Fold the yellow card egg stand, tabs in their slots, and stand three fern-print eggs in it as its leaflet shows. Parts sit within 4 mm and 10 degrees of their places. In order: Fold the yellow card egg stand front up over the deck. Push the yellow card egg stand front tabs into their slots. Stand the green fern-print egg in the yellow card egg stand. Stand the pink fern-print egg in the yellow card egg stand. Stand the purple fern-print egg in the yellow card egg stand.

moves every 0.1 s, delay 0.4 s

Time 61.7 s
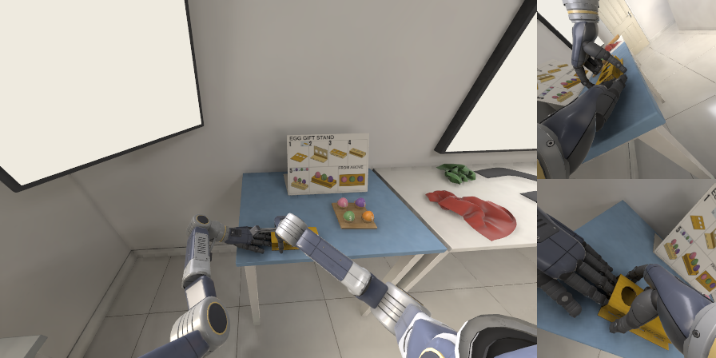C536 R514650357500600504496496600088t515493624i524596625m506596625r490541564l479539557e578622288 L486664351532595504406532489029t556396575i527357598m505347602r483355597l460379588e468619279

R499483506 Li502500498
R499489511 Li502499497
R499495513 Li502500497m498515514
R499498508 Li502500497
Li502501499m497515514
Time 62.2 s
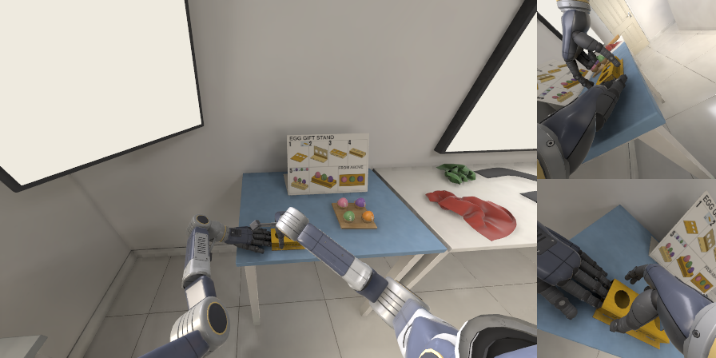C536 R514643358500600504496496600087t515495624i524598625m506597625r490541566l479539559e578620291 L486664351532595504406532489029t556396575i527358598m505347603r483355597l461380588e468619279

Li502500497
Li502499498m497516515
R500501499 Li502500499r499501501
R500505500
R500508500 Li502499500m497517515
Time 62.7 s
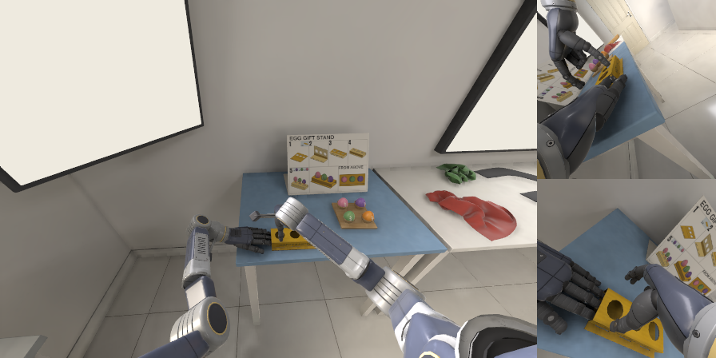C536 R514640362500600504496496600087t515495624i524598625m506597625r490541566l478539560e577617294 L486664351532595504406532489030t556396575i527357595m505346601r483355597l461379588e468619278

R500508500
R499507500e502500499 L498505498i502499501
R499506499 L498502498498500503500i503500501
R500506499t501501501 L498499498499500501500i503501501m498517515
Rt501502501 L495497498499500500500i503501501e501497503
